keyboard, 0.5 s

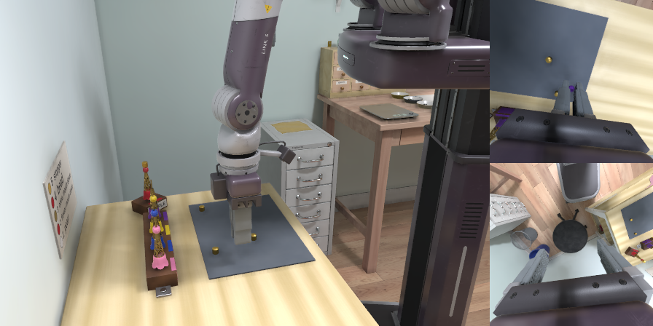R 63 100 1117, 0 100 0, -9 0 -100, 94. L -14 377 609, 0 100 0, 25 0 -97, 12. Base. Camera 431, -1 37 93, 100 2 0

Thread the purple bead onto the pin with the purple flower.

L> a79 r49 w51 x2
